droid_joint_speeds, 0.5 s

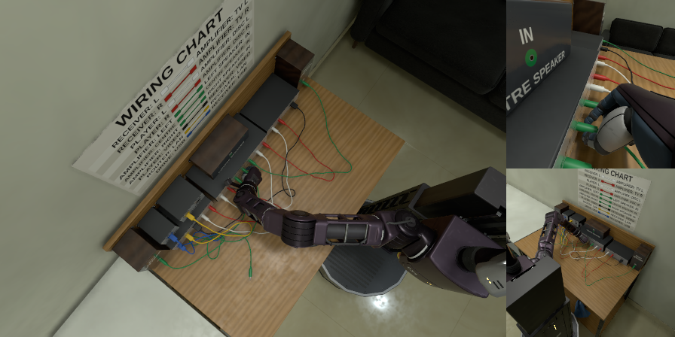R joints 116 46 135 78 -36 41 -11, 162 -672 42, -6 -52 -85, -99 13 0, 2, tips 7 31 103, 13 53 107, 5 38 53, -9 36 47, -18 35 43. Torso joints 560. Base. Camera 368 -467 1240, -19 -15 -97, -61 79 0

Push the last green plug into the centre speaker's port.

[0.21, -0.21, -0.23, 0.42, -0.10, -0.29, -0.04, 0.86, 0.010, -0.018, 0.003, 0.001, 0.006, -0.002, 0.000, -0.004, 0.015, 0.001, -0.002, 0.012, 0.000, -0.003, 0.011, 0.000, 0.000, 0.000, 0.000]
